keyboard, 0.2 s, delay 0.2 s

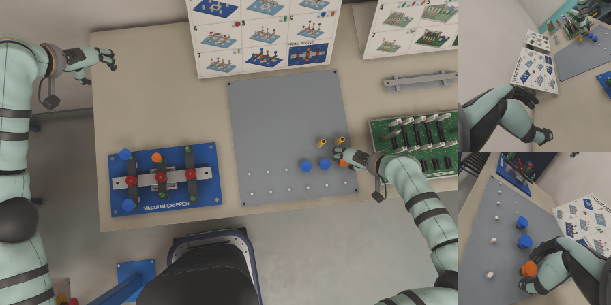R 333 1014 144, 0 100 0, -81 0 59, 38, tips 12 14 104, 20 65 105, 5 64 105. L -299 746 311, 0 100 0, -79 0 -62, 50, tips 13 -8 105, 20 -71 106, 5 -71 106. Base. Camera 1042, 0 99 17, 100 0 0

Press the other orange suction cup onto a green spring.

R> x34 thumb 0 6 0 index 0 -7 0 middle 0 -6 0
